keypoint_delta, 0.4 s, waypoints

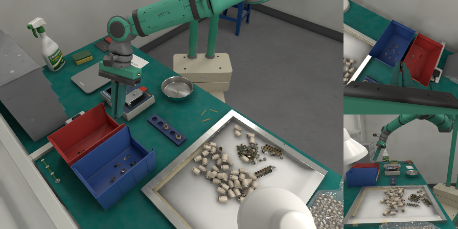R -199 612 533, -18 90 -40, -91 0 41, 9. Camera 812, -2 76 65, 100 2 0

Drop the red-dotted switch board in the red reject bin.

R423543501490500501499500499
